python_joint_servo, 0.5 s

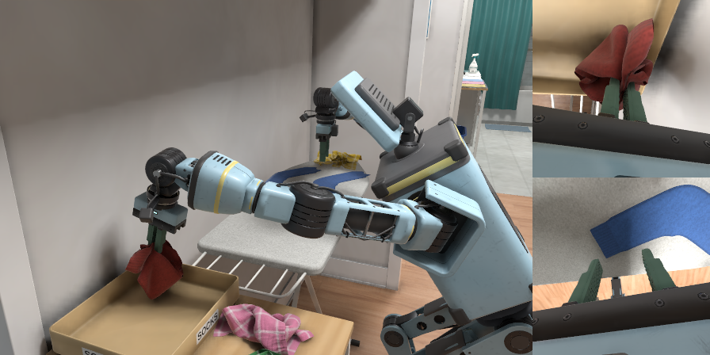R joints 151 50 -82 112 -63 109 -114, 430 -236 1031, 0 0 -100, 1 -100 0, 55. L joints 146 41 -101 39 99 -90 83, 685 491 990, 25 -2 -97, 96 -7 25, 7. Torso joints 285. Base. Camera 162 1256 1466, 29 -90 -33, -95 -31 -1
right.servo_j([2.630, 0.881, -1.432, 1.950, -1.099, 1.898, -1.986])
right.gripper.move(0.055)
left.servo_j([2.546, 0.722, -1.765, 0.681, 1.732, -1.564, 1.450])
left.gripper.move(0.007)
torso.move(0.285)
base.move(0.000, 0.000, 0.000)

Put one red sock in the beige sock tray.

right.servo_j([2.630, 0.881, -1.431, 1.950, -1.098, 1.898, -1.986])
left.servo_j([2.452, 0.718, -1.745, 0.664, 1.720, -1.506, 1.446])
left.gripper.move(0.004)
